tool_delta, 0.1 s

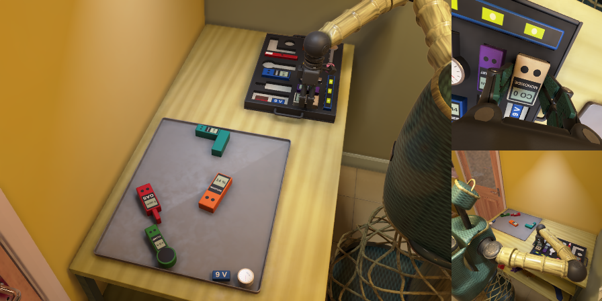R 299 1041 1229, -1 100 0, -23 0 -97, 62. Base. Camera 1899, 0 73 68, 100 0 0

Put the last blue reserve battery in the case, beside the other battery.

R499507482500500500500 B500500500
